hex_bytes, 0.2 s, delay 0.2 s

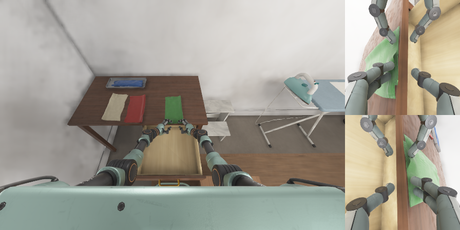R 63 806 467, -56 50 66, 0 -80 60, 31, tips 0 -23 145, 12 23 147, -12 27 148. L -20 807 466, 61 48 64, 1 80 -60, 33, tips 0 24 145, 12 -23 147, -12 -28 147. Base. Head 0 55. Camera 1601, 0 82 57, 100 0 0

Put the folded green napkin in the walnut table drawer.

80C8027EF7F08007F6D328007FD80D8007FC80D8007F38018137FC7F08227FF81CDB88007E180080082180080083C7FA800800800800800
